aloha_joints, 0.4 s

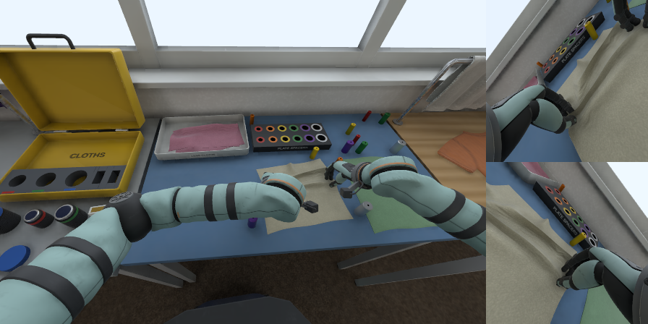R joints 12 70 -8 128 64 -79 69, 459 -343 14, -1 0 -100, 100 -1 -1, 12, tips 13 35 105, 18 61 106, 4 58 106. L joints 75 5 -68 95 65 -126 130, 444 -135 12, 0 0 -100, -100 7 0, 0, tips 13 -35 103, 18 -47 104, 4 -47 104. Torso joints 150. Base. Head -8 38. Camera 207 -14 493, 60 -11 -79, -14 -99 3
[1.318, 0.095, -1.183, 1.665, 1.138, -2.194, 2.274, 0.00, 0.013, -0.035, 0.103, 0.018, -0.047, 0.104, 0.004, -0.047, 0.104, 0.205, 1.230, -0.132, 2.227, 1.122, -1.387, 1.199, 0.15, 0.013, 0.035, 0.105, 0.018, 0.061, 0.106, 0.004, 0.058, 0.106, 0.150, 0.000, 0.000, 0.000, -0.141, 0.663]

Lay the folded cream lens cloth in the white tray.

[1.318, 0.095, -1.182, 1.665, 1.139, -2.195, 2.274, 0.00, 0.013, -0.039, 0.102, 0.018, -0.044, 0.103, 0.004, -0.048, 0.104, 0.202, 1.227, -0.134, 2.229, 1.117, -1.386, 1.200, 0.00, 0.014, 0.047, 0.101, 0.018, 0.051, 0.104, 0.004, 0.051, 0.104, 0.150, 0.000, 0.000, 0.000, -0.143, 0.664]
